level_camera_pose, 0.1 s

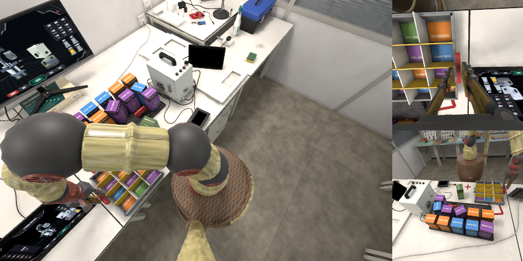R -477 846 57, 0 100 0, -61 0 -79, 22. Base. Camera 954, 1 89 45, 100 -1 0
R381712264500600500439500421022 B500500500

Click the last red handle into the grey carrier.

R382705274500600500440500420026
